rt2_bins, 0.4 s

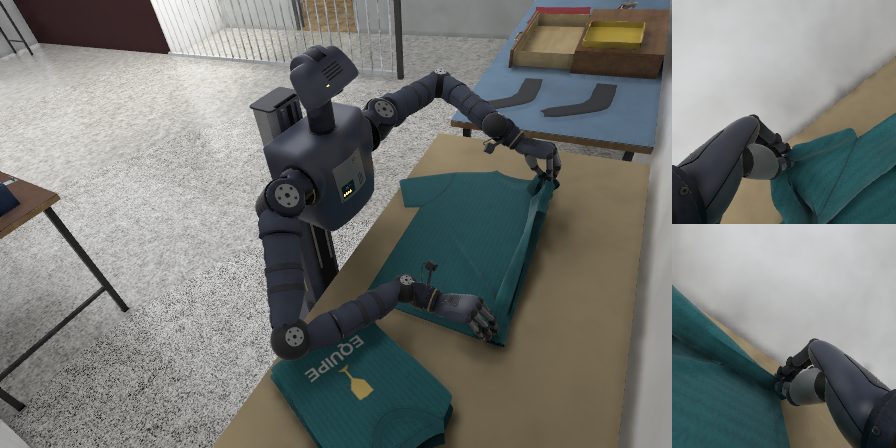R 592 -126 37, 71 9 -70, 70 8 71, 0, tips 14 41 124, 23 53 126, 5 53 126, -13 47 122, -28 49 109. L 557 368 137, 44 -1 -90, -90 2 -44, 0, tips 15 -40 125, 22 -52 126, 3 -48 125, -12 -47 122, -27 -49 109. Base. Camera 751 -745 942, -52 54 -66, 79 59 -15

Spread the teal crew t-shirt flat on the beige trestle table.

0 128 128 128 128 128 128 255 128 128 128 128 128 128 128 128 128 128 128 128 128 128 128 157 131 131 128 140 133 255 128 128 128 128 128 128 128 128 128 128 128 128 128 128 128 128 128 128
